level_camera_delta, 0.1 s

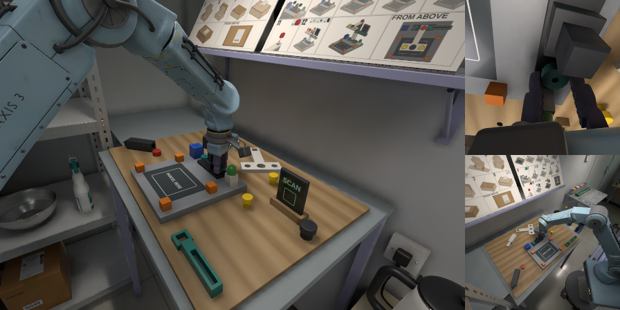R -26 329 572, 0 100 0, 49 0 87, 26. Camera 392, 2 44 90, 100 -5 0

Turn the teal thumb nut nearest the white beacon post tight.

R494500504500558500497
